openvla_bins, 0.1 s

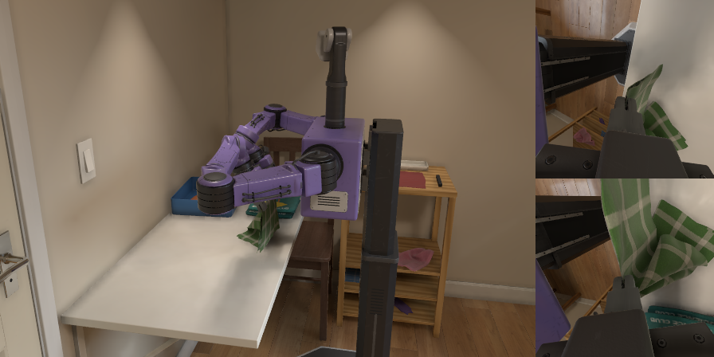R 13 47 1698, 43 88 19, -88 36 31, 2. L -18 91 1560, 43 88 19, -88 36 31, 2. Base. Camera 1526, 0 -95 -31

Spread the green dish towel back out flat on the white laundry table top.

123 125 128 129 127 131 0 123 125 128 129 127 131 0 128 128 128
